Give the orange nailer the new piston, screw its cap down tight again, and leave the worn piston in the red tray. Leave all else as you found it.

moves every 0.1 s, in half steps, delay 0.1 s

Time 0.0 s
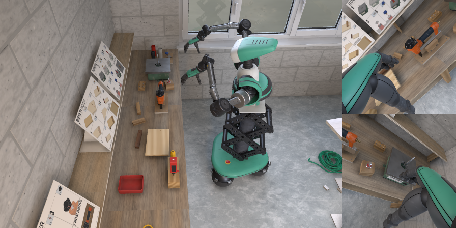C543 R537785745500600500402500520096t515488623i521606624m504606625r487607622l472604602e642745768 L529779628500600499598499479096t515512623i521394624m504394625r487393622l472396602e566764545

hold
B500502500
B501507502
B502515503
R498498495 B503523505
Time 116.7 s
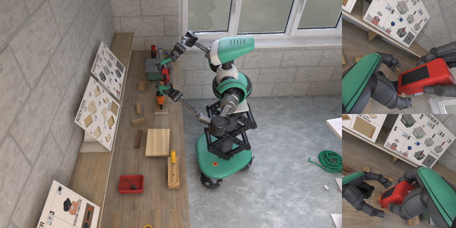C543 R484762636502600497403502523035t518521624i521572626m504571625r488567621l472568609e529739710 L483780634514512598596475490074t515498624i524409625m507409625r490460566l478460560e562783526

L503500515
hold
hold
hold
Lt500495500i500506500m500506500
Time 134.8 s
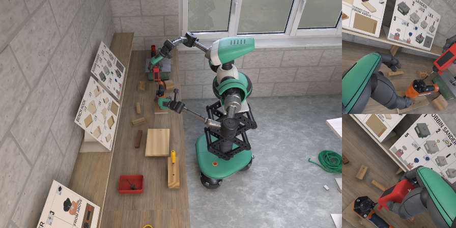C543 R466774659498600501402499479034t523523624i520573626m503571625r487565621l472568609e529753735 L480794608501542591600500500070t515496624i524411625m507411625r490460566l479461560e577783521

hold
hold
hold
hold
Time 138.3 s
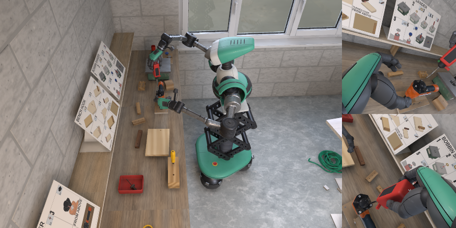C543 R467765659498600502414499449034t524524624i520575626m503573626r487566622l472568609e530754736 L480794608501542591600500500070t515496624i524411625m507411625r490460566l479461560e577782521

R539504503501538498500e516478509
R542500502500538500500
R537502499500530500500
R525506500500520500500
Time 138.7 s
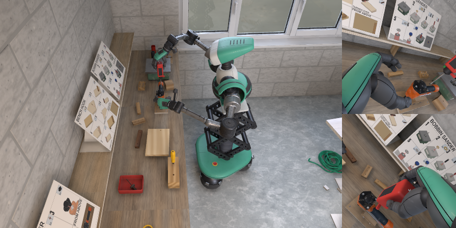C543 R475766660499600502404499474034t524524624i520575626m503572626r487566621l472568609e533749737 L479795608501542591600499500070t515496624i524411625m507411625r490460566l479461560e577782521

R512506500
hold
hold
hold
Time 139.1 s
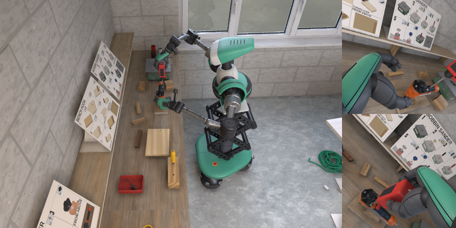C543 R477767659499600502402500479034t524524624i520575626m503572626r487566621l472568609e533749737 L480795608501542591600499500070t515496624i524411625m507411625r490460566l479461560e577782521

hold
R504504500502500501500
R504512502504500500500
R504518502506500501500
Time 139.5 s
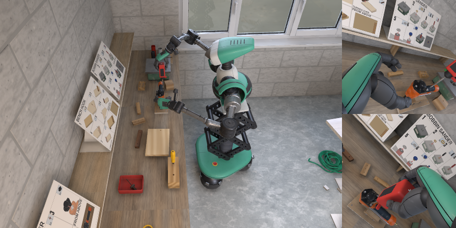C543 R478768660499600503402500479034t524524624i520575626m503572626r487566621l472568609e533749737 L480795608501542591600499500070t515496624i524411625m507411625r490460566l479461560e577782521

R502516501
hold
R502500501
hold
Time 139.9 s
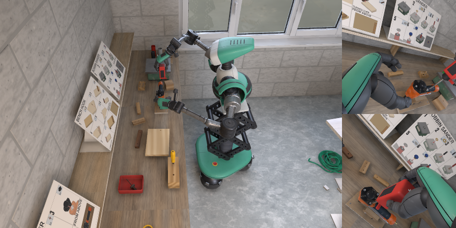C543 R478771660499600505402500479034t524524624i520575626m503572626r487566621l472568609e533750738 L480795608501542591600499500070t515496624i524411625m507411625r490460566l479461560e577782521

hold
R500500500
R498502499
R498504499
R500506500
R502508501t498538483
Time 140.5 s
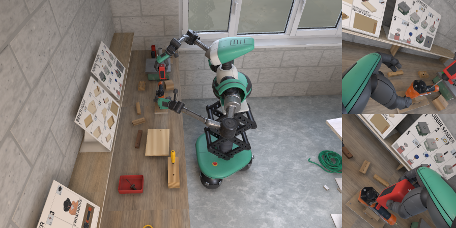C543 R477771660499600505402500479034t524524624i520575626m503572626r487566621l472568609e533750738 L480795608501542591600499500070t515496624i524411625m507411625r490460566l479461560e577782521

R502510501
R502512501
R502518501
R502524501
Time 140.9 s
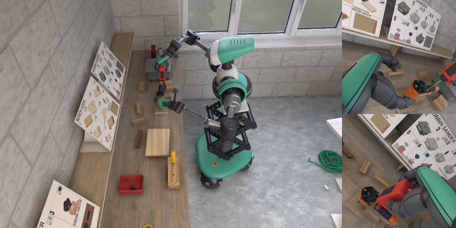C543 R477773660498600505402499479034t525524624i520575626m503572626r487565621l472568609e533751738 L480794608501542591600500500070t515496624i524411625m507411625r490460566l479461560e577782521

R499530502t498538484r500497500
Rt496538484r501496499
R496530503
hold
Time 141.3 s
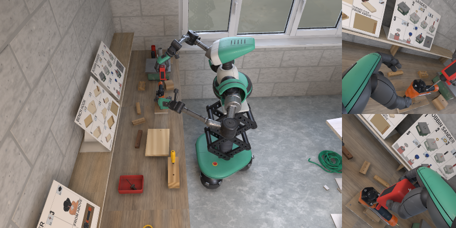C543 R478773660497600504402498479033t525524624i520574626m503572625r487565621l472568609e533751739 L480794608500542591600500500070t515496624i524411625m507411625r490460566l479461560e577782521

hold
hold
hold
hold
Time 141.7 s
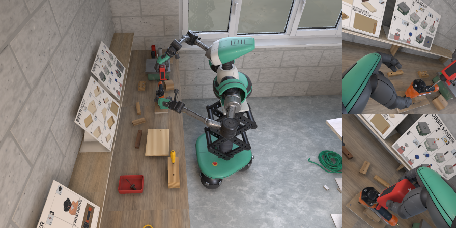C543 R478774659497600504402498479033t525524624i520574626m503572625r487565621l472568609e533752739 L480794608501542591600500500070t515496624i524411625m507411625r490460566l479461560e577782521

hold
hold
hold
hold
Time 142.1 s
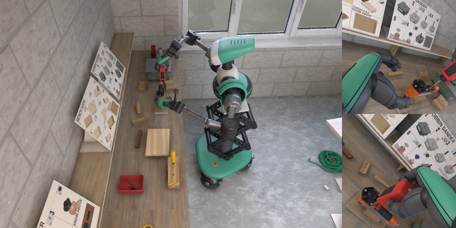C543 R478774659497600504402498479033t525524624i520574626m503572625r487565621l472568609e533752739 L480794608501542591600500500070t515496624i524411625m507411625r490460566l479461560e577782521

hold
hold
hold
hold
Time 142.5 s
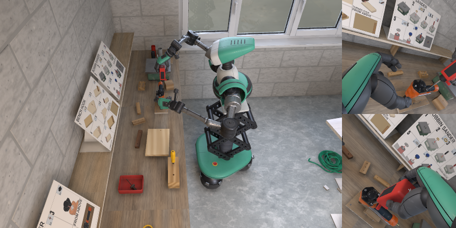C543 R478774659497600504402498479033t525524624i520574626m503572625r487565621l472568609e533752739 L480794608501542591600500500070t515496624i524411625m507411625r490460566l479461560e577782521

hold
hold
hold
hold
